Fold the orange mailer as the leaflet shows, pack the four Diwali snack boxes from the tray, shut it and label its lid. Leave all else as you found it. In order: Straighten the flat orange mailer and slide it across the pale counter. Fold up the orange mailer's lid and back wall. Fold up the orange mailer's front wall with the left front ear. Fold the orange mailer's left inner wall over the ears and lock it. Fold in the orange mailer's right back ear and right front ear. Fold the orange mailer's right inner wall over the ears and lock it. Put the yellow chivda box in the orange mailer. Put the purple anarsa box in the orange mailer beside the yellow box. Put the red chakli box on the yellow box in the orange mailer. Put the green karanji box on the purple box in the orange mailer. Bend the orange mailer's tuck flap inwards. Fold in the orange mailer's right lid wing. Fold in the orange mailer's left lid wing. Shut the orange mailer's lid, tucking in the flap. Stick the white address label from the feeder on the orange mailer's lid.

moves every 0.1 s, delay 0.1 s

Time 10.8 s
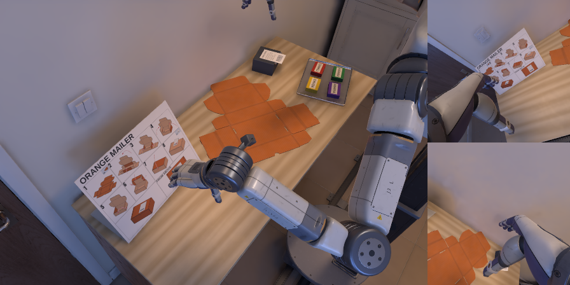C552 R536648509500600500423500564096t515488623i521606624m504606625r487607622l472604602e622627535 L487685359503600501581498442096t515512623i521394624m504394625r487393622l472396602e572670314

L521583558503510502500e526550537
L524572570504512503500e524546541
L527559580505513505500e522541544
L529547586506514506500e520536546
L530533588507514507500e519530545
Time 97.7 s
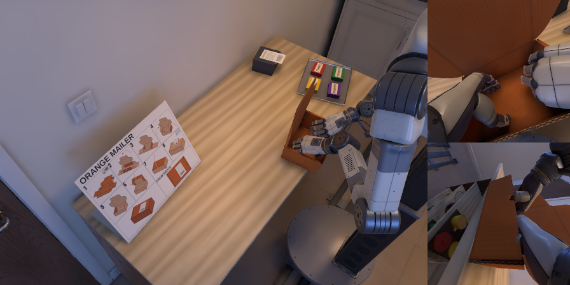C552 R606770475440572534434479428000t513552622i522554627m504555626r488551622l472553609e716694494 L594770452506597523588506453068t515494624i521412625m504411626r487411621l475410607e606704348

Lm500501500l494507503
Ll494506502
R509519513505498503500 Ll494504501
Ll494503501
Ri499491496
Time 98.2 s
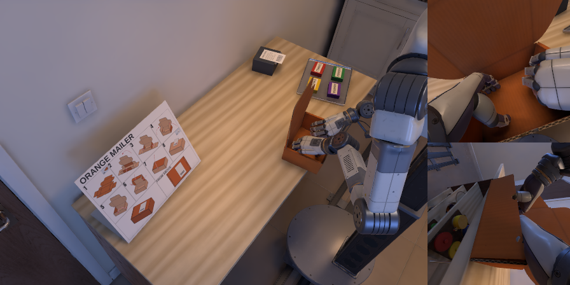C552 R606771475440572534435480427000t513552621i522554627m504556626r488551622l472553609e716694494 L593770451506597523588505453068t515494624i521412625m504411626r487411621l476420610e605704348

R508517513505498501500t504513494i498485494m501492496 Ll494501500
R508515513506498499500t506522487i498480491m501489494 Ll495500500
R506510511506498496500t505516491i498484493m501491495r500502500l500502500 Ll495499500
R504504510507498492500t504498499i500496497m500499498r500507500l500506500 Ll496498500
R503499510507498490500t504481503i501506499m500506499r500511500l500509500
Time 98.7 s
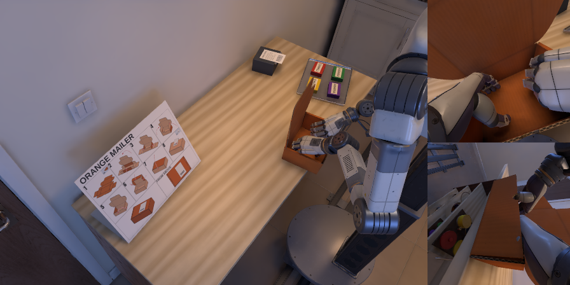C552 R607771475445576535434487426000t511554621i518556627m504557627r488552622l472554609e718696487 L593770451506597523588505453067t515494624i521412625m504411626r487411621l477421611e605704348

R501495507506497491500t504478503i501507499m500506499r500511500l500510500 Ll496498500
R500494506504497492500t504471504i501506499 Ll496498500
R502494508503498493500t503476505i501499500m500497500r500498500l500501500
R504497506501498497500t500493504i501494500m500494500r500495500l500494500
R505500506t499498502i501495500l500494500 Ll494498500
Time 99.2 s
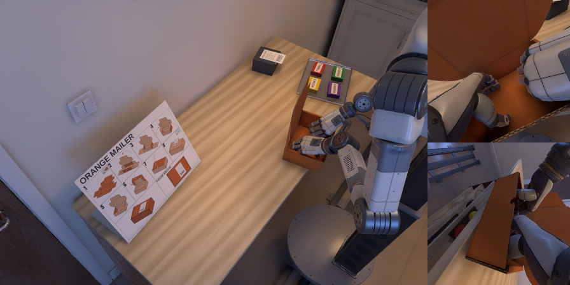C552 R607768476459581542433505426007t516540623i521562626m504561626r488561622l472563609e716699461 L593770451506597523589505454067t515494624i521412625m504411626r487411621l480419610e605704347

R505501506497498502500t499502501i500494500m500494500r500495500l500494500
R504502505496498503500t499501501i500494500m500494500r500495500l500494500 Ll494498500
R503501504495498504500i500494500m500494500r500495500
R503502504495498505500t500499500i500497499m500499499r500495500 Ll494499500
R502502503495499505500t501503499i500495498m500498499 Ll495500500
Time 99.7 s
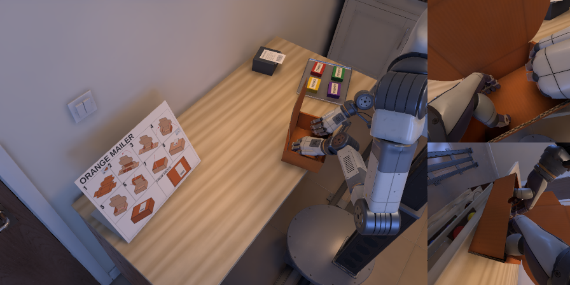C552 R608768477456581538434499425000t514545624i521555627m504553626r488553622l472554610e718699465 L593770451507597524589505454067t515494624i521412625m504411626r487411621l477417610e605704347

R503503504495499505500t501502499
R503503504495499505500t501501499 Ll496501500
R503504504495498505500e504493538
R504504505496498504500e503493536 Ll496501501
R504505505497498503500e502493532 Ll496501501
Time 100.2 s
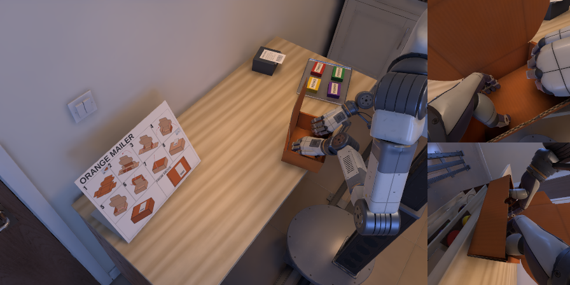C552 R608767477451581533434490425000t514548623i522556626m503553626r487551622l472553610e720697473 L593770451507597524589505454067t515494624i521412625m504411626r487411621l476419610e605704347

Ri499494498m501497499e501494528 Ll496502501
R503505505498498503500
Ri499495499 Ll496501500
Rt501498500
R503504505i500494498 Ll497499500
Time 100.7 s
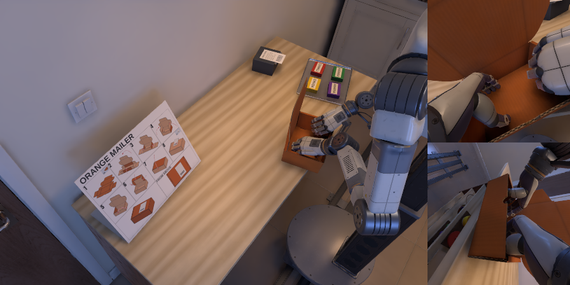C552 R608767477452582532432489427000t514549623i521557627m504554626r487551622l472553610e720697474 L593770451507597524589505454067t515494624i521412625m504411626r487411621l477421610e605704347

Ri500494498
Rt501497500i500495498
hold
R503506505501496505500
R502508504501496507500m500497499
R500511503502496510500 Ll496499500
R500515503504495511500t502497500
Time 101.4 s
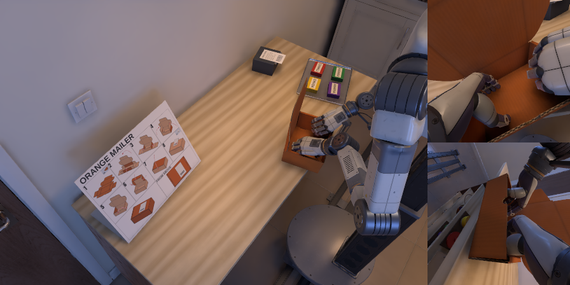C552 R608767476451581531431486429000t514549623i522556626m504554627r487551622l472553610e720696474 L593770451506597524589505454067t515494624i521412625m504411626r487411621l478420610e605704347

R499519501508495512500e475486598
R497513523512498512500m500498499e462483609
R498512533508503508500t502506498i500497500m500498499e461484590
R497513535511503508500t503510496i500495499m500497498
R499501502500500500500t503508496e500500500 L499501501500500500500
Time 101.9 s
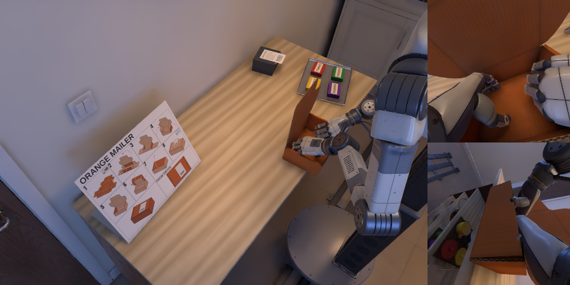C552 R609771471442576529434478428000t514549623i521555626m504553626r487551622l472553609e715692500 L593770451507597524589505454067t515494624i521412625m504411626r487411621l479420610e605704347

Rt502505497
Rt502506497i500490496
Ll497500500
hold
hold
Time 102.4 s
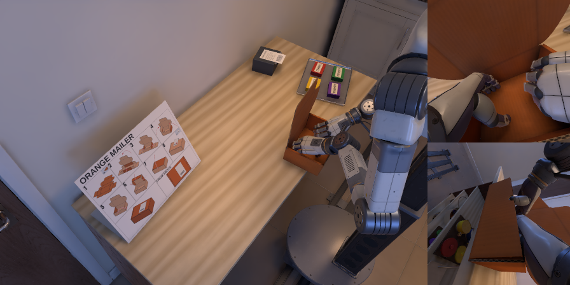C552 R609771471443577529434478429000t514549622i521555626m503553626r487551622l472553609e716693498 L594770451506597523588506453067t515494624i521412625m504411626r487411621l475420610e606704348

R499502499
R499503501501498500500 Ll499501500
R499505504502498501500t503508497i499491497m501495498
R499507507503498501500
R498509510504499501500 Ll498501501
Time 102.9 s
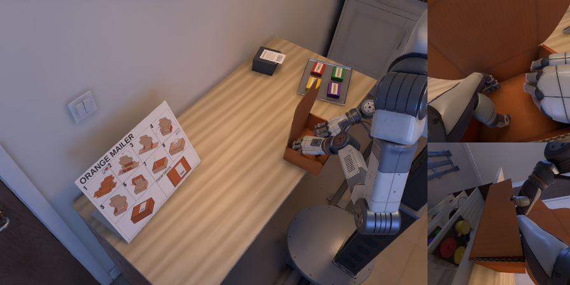C552 R609771471442576529435478427000t514549622i521554626m504553626r487551622l472553609e714692501 L594770451506597524588506453067t515494624i521412625m504411626r487411621l475421610e605704348

R498511512505499501500 Ll498502501
R498512514505498502500
R498514515504498502500
R499515514503498501500 Ll497500500
R501516513 Ll497499500
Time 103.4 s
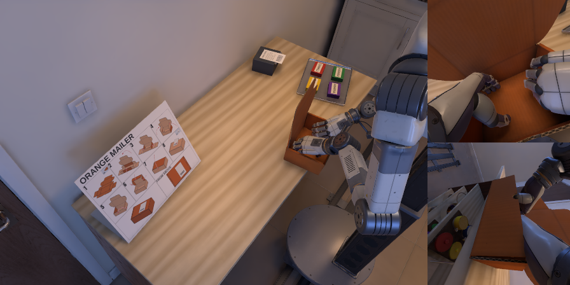C552 R608771474439571534436481426000t514550622i521555626m504553626r487551622l472553609e712692504 L594769451506597523588506453067t515494624i521412625m504411626r487411621l476423611e605704348

R501516512502498499500t503505498
Ll497498500
hold
hold
R500512509t504513493i500486494m500493496 Ll498499500
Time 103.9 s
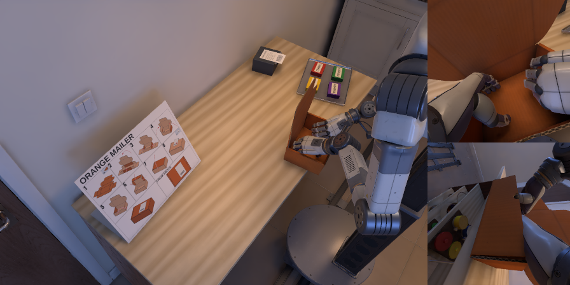C552 R608771474439571534436481425000t513550622i521556626m504553626r487551622l472553609e712692505 L594770451506597523588506453067t515494624i521412625m504411626r487411621l476421610e605704348

R499509506t505524486i499480491m501490494 L495501500
R498505501t506528482i499477489m501488493 L497501502500497497500
R498500497t506529481i498475488 L499501504500495496500
R497497494m501488494 L501501506500494494500l498499500
R496493492t507527482r500501500 L504502506500494494500
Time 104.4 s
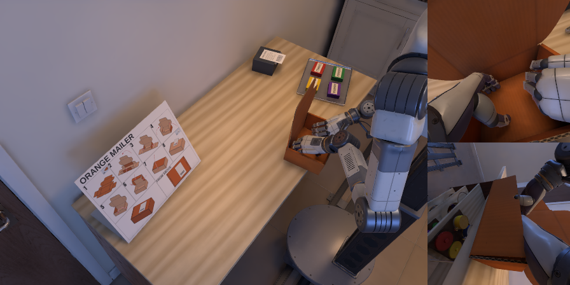C552 R607771474439571535437482425000t513553621i521555626m503553625r487551622l472553609e713692502 L594770452508597523590503457067t515494624i521412625m504411626r487411621l475420610e606705349

R498491493t504510494i499492497m501502499r499512502l498510502e509502480 L503505504
R499490496499499501500t502473506i500521503m499520502r499528503l497527502e506499491 L502509502l500494499
R500487500497498501500t501451505i501536502m500540501r499539501l499539497e501494511 L501512500m500501500l499492499
R499483502496497500500t500441502i501537500r501536498l502533494e501491520 L501514500r500500501l499492498
R500480505494497500500t501448495i499526498m501522499r501523497e501487525 Ll499495499
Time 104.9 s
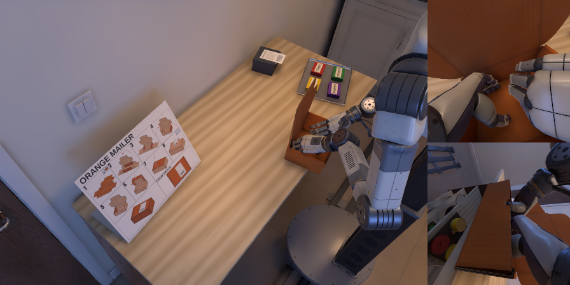C552 R607766471438572532438481424041t515524627i522578629m503580628r486583625l470585610e717693497 L595771454509597524592502461067t515494624i521412625m504412624r488412620l473413610e608705352

R501477505493496500500t501463491i499514497m501512498l502508497e503485523 L502513499l500496499
R504475510492495500500t502468490l501503499e507483520 Lt500501500m499498501
R506474513490494499500t500471490l500502499e510483516 Lm499498502r499498502
R508474516489493499500t498475491 Lt499501500m498498502l499500500
R509475518489493499500t495478492 Lr498498502
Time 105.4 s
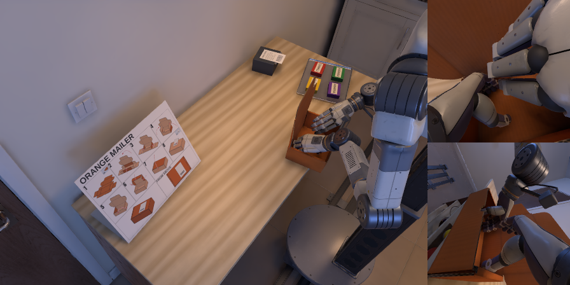C552 R608753472436575515445468423088t524495624i521598625m504599626r487599622l472598605e719686506 L595771455507597524592503461067t516494624i521412625m505412624r489412621l474408608e609706352

R510477520489493499500t492480493 Lr498497502l498501500
R511478522490493499500t491481493 Lm498498502
R511480521490493499500t493486495 Lr497497502l498501500
R508481515490494499500t497510504 Ll498498499
R505485510493495499500t500516506 Ll498497499
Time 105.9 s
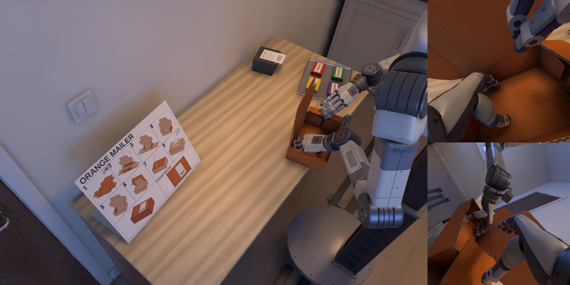C552 R614741480436576492454454424096t515478619i522599625m504599626r487599622l472599605e724678511 L595771455507597524592503460068t515495624i521412625m504412625r488412622l473410608e609706352

R503490506495497499500t500514505 Lm498498501
R500495503t500508502 Lr497496501l499503501
Lm498498501l499506502
Ll500507502
Ll500505501
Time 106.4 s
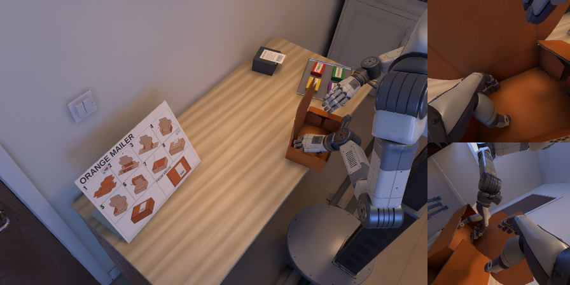C552 R615738482437576485457449425089t515495624i522599625m504599626r487599622l472599605e725674514 L595771455507597524592504460068t515495624i521412625m504412625r488412622l472412609e609706352

Lr497495501
Lm498497501l500503501
hold
R499501500 Ll500504501
hold
Lr497494501l501503500
hold
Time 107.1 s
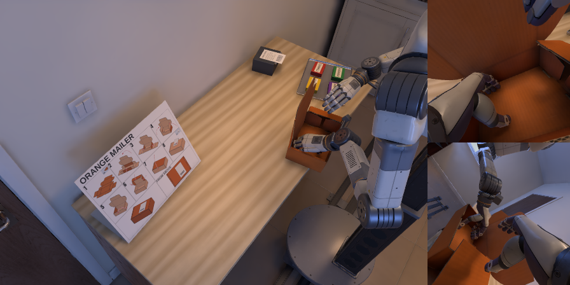C552 R616738482437576486457449425089t515495624i522599625m504599626r487599622l472599605e725674513 L596771455507597524592503460068t515495624i521412625m504412625r488412622l474420610e609706352

hold
R500502506497497498500
R502504514494495496500
R505507524490492493500
R507510529488490491500 Lr497494501
R506515527488490491500
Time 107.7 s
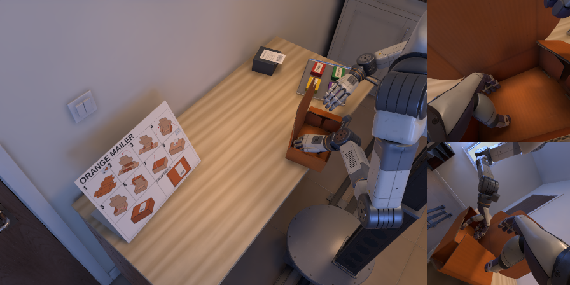C552 R618740487443578473459445427089t515495624i522599625m504599626r487599622l472599605e723674516 L596771455507597524592503460068t515495624i521412625m504412625r488412622l474420610e609706352

R503520519488491493500
R499527508489493495500
R496531501490494496500 Lr497493500l501500500
R493530495491494496500
R491523491492494496500t500501500i499499500r500498500l500498501
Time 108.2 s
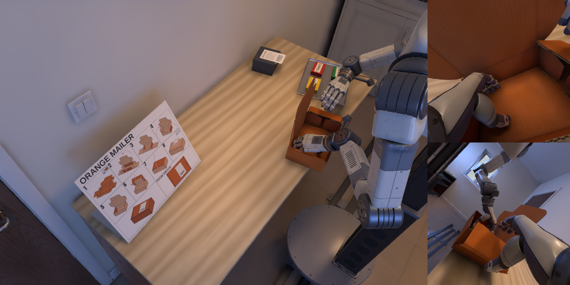C552 R620752493456575450463434434089t515495624i522599625m504599626r487599622l472599605e711683518 L596771455507597524592503460068t515495624i521412625m504411625r488412622l475420610e609706352

R488513487494495497500t500507501i499496501m500499500
R487504485495496497500t500505500i500495500m500496500r500496500l501495502 Lm499498501
R489498487497497498500t500504500i500495500m500495500r500496500 Ll499500500
R491497490t500497500m500490500r500496500l500494503
R493497492i500496500m500495500r500496500 Lr496493501
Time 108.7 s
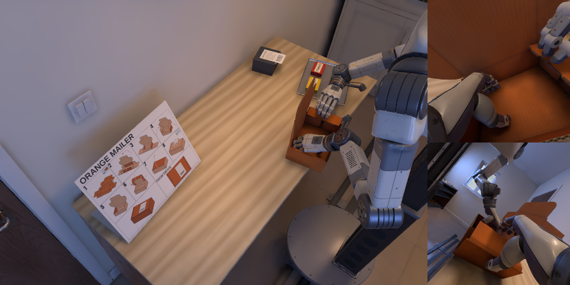C552 R616755486463571441465430438079t515499624i521593625m504595625r487595622l473594607e701690516 L596771455507597524592503460068t515495624i521412625m504411625r488411621l475420610e609706352

R494497493i500495500m500495500r500496500
R494498494t501504501i500499500m500500499r500494500l500497501
R494500494500500499500t501516502i500495501m500497500r500495500
R494501494502500498500t501530501i500489501m500494500
R494502496505500497500t501522500i500491500m500496500 Lm499499501
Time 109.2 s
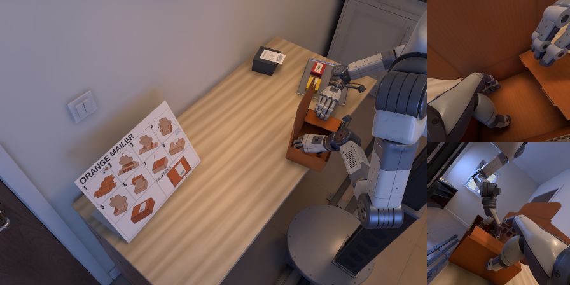C552 R614754483463572441465431437072t515501626i521588626m504588625r487587622l472589609e700690516 L596771455507597524592503460068t515495624i521412625m504411625r488411621l475420610e609706352

R494503498509501496500t501510500i500497500m500497500r500497500l500498500 Ll499501500
R493504498511500495500t500502499i500500499m500497500r500493500l500493500
R493505499513500494500t499499499i500501500r500493500l500493500
R493506500513501494500t499500499i500500499m500497500r500494500l500495500
R494507501515502495500t499503499i500498500m500496500r500495500l500496500 Lm499501501r496495501
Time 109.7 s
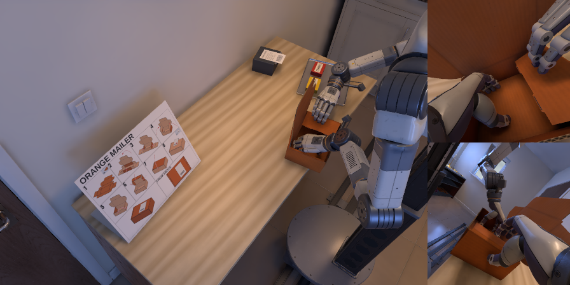C552 R612757482470584455459446426055t516511625i521581626m504582625r487580622l472582609e701688519 L595771455507597524592503460069t515495624i521412625m504410625r487410621l474421610e609706352

R495508501516502495500i500496499m500496499r500495500l500496500 Ll500500501
R495508501517502497500t500505500i500495500m500495500r500495500l500495500
R494508501518503499500t500506500i500495500m500495500r500495500l500495500 Lm500501502l501501500
R494509501517503501500t500506499i500496500m500496500l500496500e502496503 Lm500502502r497495502l501501500
R495510502516502502500t499506499i500496500m500496500r500496500l500496500e502499501 Ll501499499
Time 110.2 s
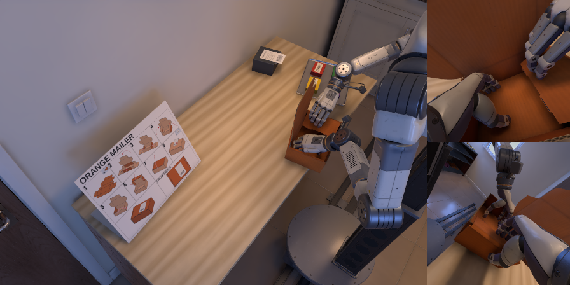C552 R610761484473595483453472416046t516515625i521576625m504576625r487573622l472575609e701683523 L595771455507597524592503460069t515495624i521412625m504411625r487411621l475421611e609706352

R496511502516502502500t499506499i500495500m500496500r500496500l500496500 Lr497495501
R496512501518501501500i500494500m500496500r500496500l500496500 Ll500498499
R496512501519501500500t500504500m500496500r500496500l500496500
R496511500519500500500t500504500i500495500m500496500r500496500l500496500 Lr496496501
R497510500517500499500t500504500m500496500l500496500
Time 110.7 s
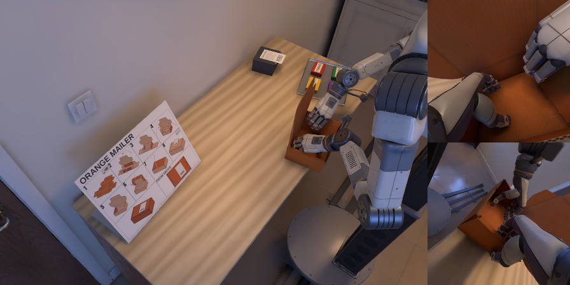C552 R609766485472595512452497412033t515522624i521571625m504570625r487567622l472569610e701684523 L595771455507597525592504461068t515495624i521412625m504411626r488411622l475419610e609706352

R497507501513501499500t500505499i500495499m500496499r500496500l500496500 Lm499502500l499500501
R497505502t500507499i500495499m500496500l500496500 Lr496496500
R498502502503500500500t500508499i500494499m500496500r500497500 Ll499501501
Rt500506499i500496499r500498500
R498501500t500503500i500497500r500497500l500498500 Lm500503501
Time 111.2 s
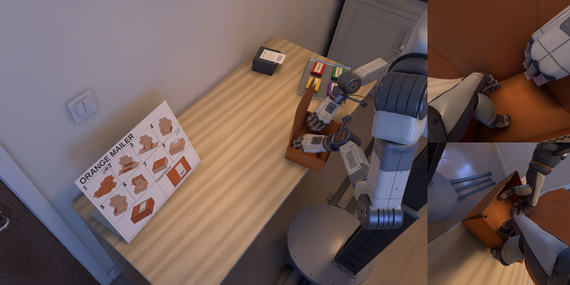C552 R609768486472592527451510413023t515527624i521565625m504564625r488562622l472564610e702688518 L595771455507597524592504460068t515495624i521412625m504411625r487411621l474419611e609706352

Rt500502500r500497500l500497500 Lt500499500l500499499
Rt500501500i500499500
R498501500500500501500t500506499i500497500m500499500 Ll500498499
R498501501500500502500t500508498i500497499m500498499 Lt501499500l500498500
R499501502500500505500t500509498
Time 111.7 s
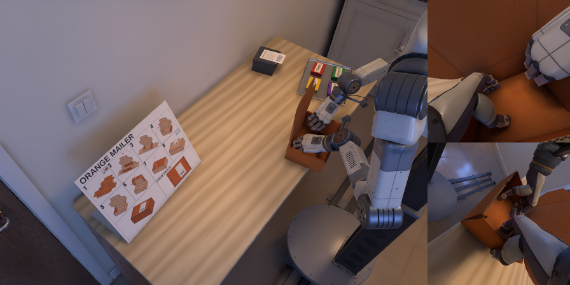C552 R608768486471592527451510413022t515526624i521564625m504562625r488559622l472561609e702688517 L595771455507597525592503460068t515495624i521412625m504411625r487411621l475419610e609706352

R498501503500499507500t500509498i500497499
R498501504501499508500t500510498i499495499m500497500r500498500l500499500 Lr496496502l500501500
R498500504501500507500i499494499
R498500504500500505500t501518495i499489497m500494498 Lm500504501
R497501504500500503500t501520493i500488496m500493497r500496498 Ll499500500
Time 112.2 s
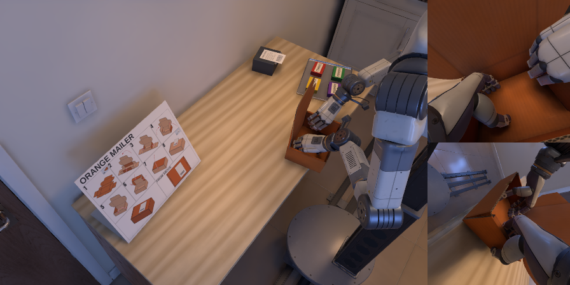C552 R609768486461588527451505413018t516529624i521564625m504562625r487559622l472560609e706687517 L595771455507597525592504460068t515494624i521412625m504411625r488411622l475418610e609706352

R497501503499500502500t501521493i500486496m500491497r501495498l500498500
R497500503498500503500t501521493r501495498 Lr496496501
R497499502497500504500t501522492i499487496
R497499502497500506500t501523491i499488496m500492497l500498500 Ll500501500
R497499502496500507500t501524491i499488496m500492497r500496498
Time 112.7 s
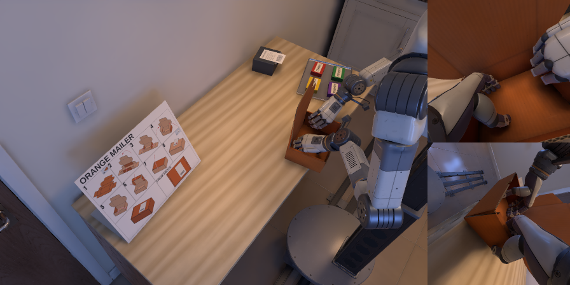C552 R609768487457587525451501413010t516533623i522558624m504558624r488557621l472558609e706685519 L595771455507597524592504460067t515494624i521412625m504412625r488411622l474418610e609706352

R497499502496500507500t501524491i499489496r500496498l500498500
R496498501496501506500t501524490i499490496m500493497r500495498l500498500
R496498501497501506500t501525489i499490496m501492496l501497499
R496498502497501505500t501526489i499489496m501491496l501496499 Ll500501500
Rt502527488l502495498
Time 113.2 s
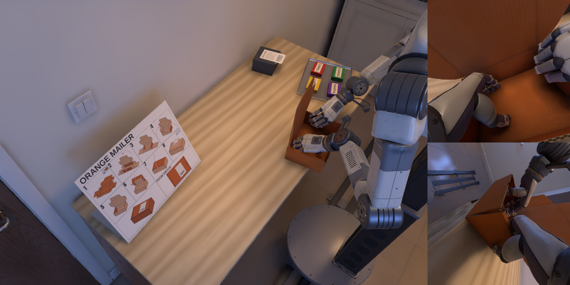C552 R609768488447583520451490413004t516536623i521554624m504555624r487556621l472557610e703679526 L595771455506597524592504461067t515494624i521412625m504411625r487411622l474419610e609706352

R497498502499501502500t502528487r501493497
R497498501499501502500t502529486i499488495m500490495 Lr496496500
Rt502530486
Rt502531485i499487494 Ll500501500
Lt499500500
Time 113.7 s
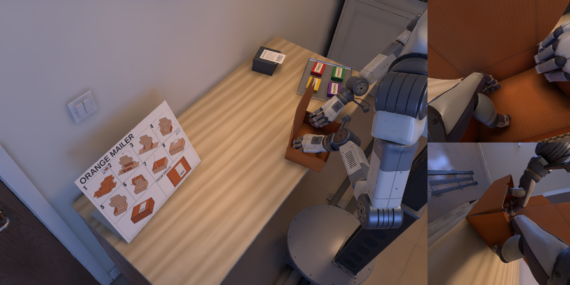C552 R609768488446582519452489413004t516536623i521554624m504555625r487557622l472558610e699677530 L595771455507597524592504460068t515494624i521412625m504411625r487411621l474421610e609706352

Lm500505501
R497498501498501502500 Lr497496501
R497498501497501503500 Ll500501501
R497498502495501504500
R497498502494501505500
R498497503494501504500
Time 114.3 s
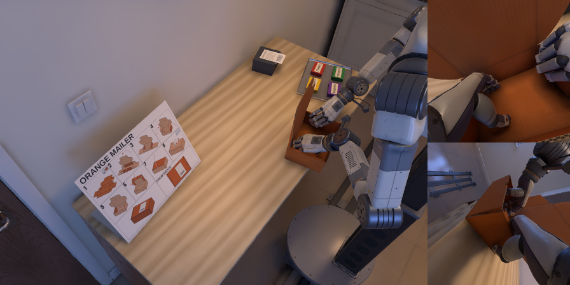C552 R609768488445582516452485414004t516536623i521554624m504555625r487557622l472559610e695674534 L595771455507597524592504461068t515494624i521412625m504411625r487411621l475422611e609706352

R498497502495501504500i499489495m501489494r501492496 Ll500499500
hold
Ll501498499
Lm500505501l501498499
Ll500497499
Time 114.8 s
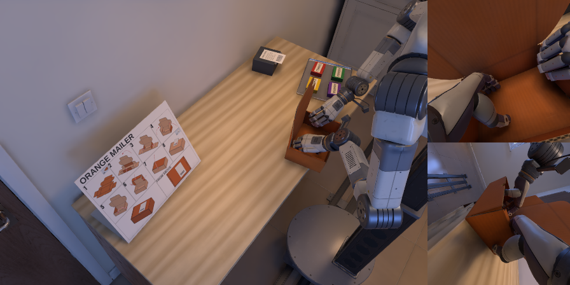C552 R609768488442581512453479414004t515536623i521554624m505555625r487558622l472561610e690672537 L595771455507597524592504460067t515494624i521412625m504412625r487411621l475421611e609706352

Lr497496502l500497499
R497497502497502503500 Ll499498500
R497497502496502504500
R497496503495502505500 Lr497496501
R497495504493503506500 Ll499501500
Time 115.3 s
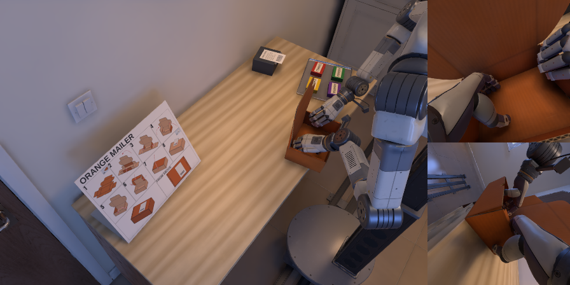C552 R609768488442581511453478415004t515536623i521554624m505556625r487558622l472561611e689671537 L595771455506597524592504461067t515494624i521412625m504412626r487411622l475417610e609706352

R497495504492503506500
R498495504493503506500t503530486i499490496l502489497
R498495504495503505500 Ll499500500
Lm499505500
R497496504497502504500 Lt501500500
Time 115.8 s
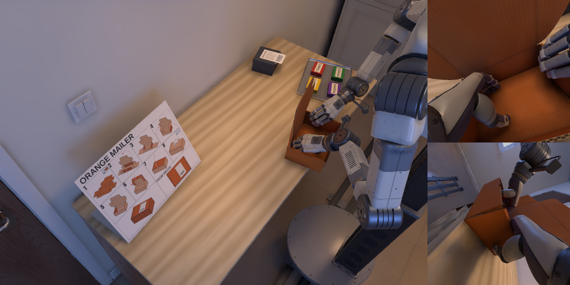C552 R609767488438579505453469417004t515535623i520553624m505556625r487560623l473565611e686671538 L595771455507597525592504461067t515494624i521412625m504412626r488411622l475418610e609706352

Ll499501500
Ri500492496r501489495l500488497
Rt503528488i500493497r501492497l499490497
R498497504500503504500t502522492i500497499m499491495r501493497 Ll500501500
R497500503502503505500t502517494i500499500m499492495r501492497l499491498
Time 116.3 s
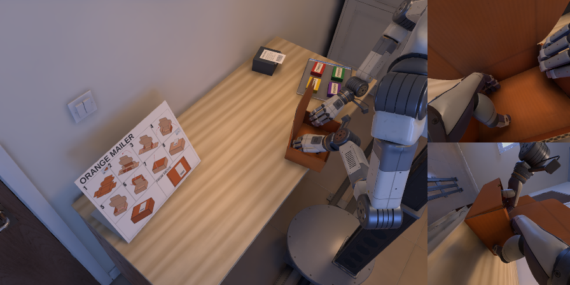C552 R609767488438578505453468417004t515535623i521553624m505556625r488560623l473565611e685671538 L595771455507597524592504460067t515494624i521412625m504412625r488411622l474420610e609706352

R498504503505504506500t502514496i500501501m500492496r501490496 Lt499500500m499505500l500502501
R498507502507504506500t502512497i500501500m501493496r501491496
R498510502509504505500t502510497i500501500 Ll500502501
R498513501509504504500t502509498i500495498m500496498r500494497l501491498
R500514502507503503500r500495498 Ll501500500
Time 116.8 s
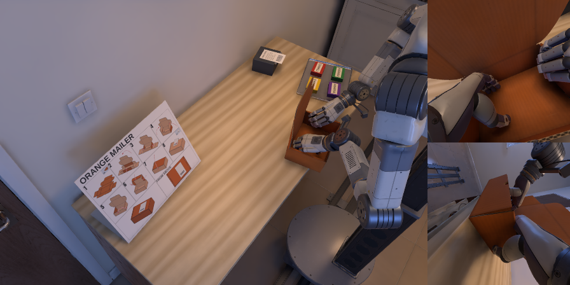C552 R608769488434573517452476415006t514534623i521555625m505555624r488558622l471563610e690675535 L595771455507597524592504460067t515494624i521412625m504412625r487411622l474422611e609706352

R500515502506502503500t503512496i500496498r500498499l501495499 Lr497497501l500499499
Rm500498500 Ll500498499
Rt503512497i499499499 Ll500498499
Rt503511497 Ll500498500
Lt501500500
Rr500499499 Lr497498501
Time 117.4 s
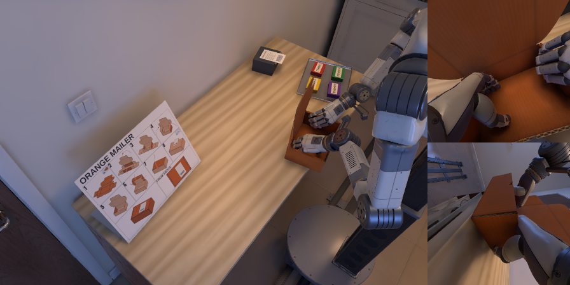C552 R607770488434573521451480416006t513533623i520553624m505555625r488558622l471561610e693677532 L595771455507597524592504460067t515494624i521412625m504412625r487410622l475419610e609706352

R501512503502500500500t504516495i500496498m500496498r500498499 Ll499500500
R501508502500499493500t504517494i500495498 Lt501501500
R501505502499498487500t504518494i500494498m500495498 Lr498499501
R501501501497498484500l502495499
R502498499496498482500l501496499
R503496498495498481500t505516495i500492497 Ll499500500
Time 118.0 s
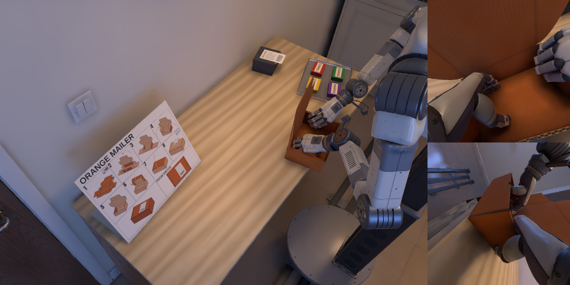C552 R608770489446582518450486414005t512535623i521554624m504556625r488558621l472560610e693675534 L595771455507597524592504460068t515495624i521412625m504412625r487411621l475419610e609706352

R504494498495497481500t505516495l499497499 L501510495m499504501
R502492499495497481500i499490496m500493497l498499500 L501504496t500499500m499503501
R498492503496499485500 L498494499m499502501
R496496508t502516494i499488495m500492497l499499500 L494481505l499494499
R492499516499502497500 L489468515m500499500l499491499
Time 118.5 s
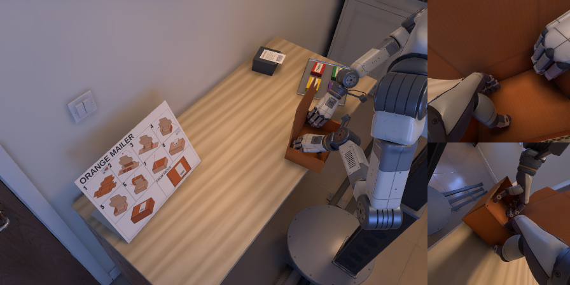C552 R609767488473596509451494413004t514536623i520556625m504556625r488557621l471558610e694677532 L595770454509597523592501460066t515495624i521412625m504415626r486410622l474419610e609706351

R487501524 L483460525m501497499r501502499
R481501530500503499500l502497499 L478460533r502502499l499496499
R478501534500504499500 L474462537
R477501536500504500500 L479465525t500487500i500513500m500512500r501510500l500512500
R477500535500503500500t502517494m500494497l500500501 L490465503m500512500r500512500l500513500
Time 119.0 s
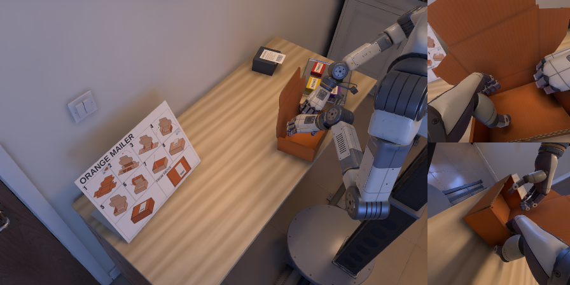C552 R603767500476597509447495415004t513535623i521554625m504555625r488557621l472556609e690676534 L586752467511597523592499461067t515495624i521412625m504413625r487411621l473410609e604709362

R478500534500503500500 L495469490503498500500t500488500i500513500m500512500r500512500l500512500
R479499534500504500500 L489475494510494502500t500490500i500507500m500507500r500512500
R479500533500504500500m501494497l500498499 L480479504516492503500r500505500l500505500
R479501533500504500500 L477480509518492503500t499498500i500504500m500505500r500505500l500504500e502497490
R481501529t501509498i500494498m500497499l500499500 L477479510518493502500i500501500m500501500e503497491
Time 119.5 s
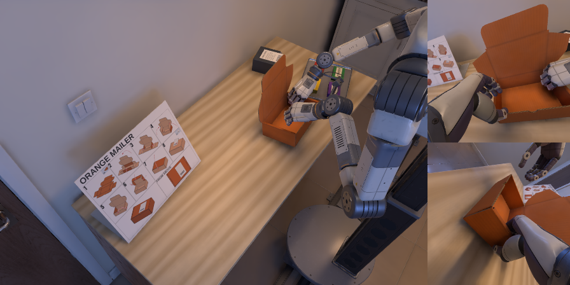C552 R592767517477597510442495419004t513535623i521554624m504555625r488557621l472556610e683677534 L579737468507593535594505467035t515478624i521428625m504428625r487428622l473425609e602709361

R487501521500502500500t499500500i500499500m499500500l500501501 L479478508518494502500t500496499i500503500m500502500
R493500511t500498500i500502500m499502500r500502500l499503501 L481477506518495502500t500498500m500501500
Rt500497500i500505500m500504500r500505500l500504500 L483475504518495502500t501493499i500503500m500502500
R499497501t501491500i500512500m500510500r500510500l500515499 L482474504519496502500t500501500i500499500m499500500
R500493501t502476500i500521501m501520500r500522501l502520500 L483473504519497501500t500494499i500503499m500502499
